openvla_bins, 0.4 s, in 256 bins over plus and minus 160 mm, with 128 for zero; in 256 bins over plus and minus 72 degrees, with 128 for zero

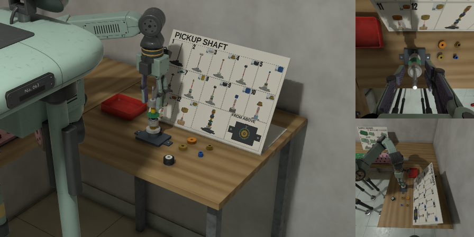R -75 -57 1790, -1 88 48, 83 28 -49, 48. Base. Camera 953, 1 -88 -48

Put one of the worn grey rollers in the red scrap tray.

128 128 128 128 128 128 16 128 128 128
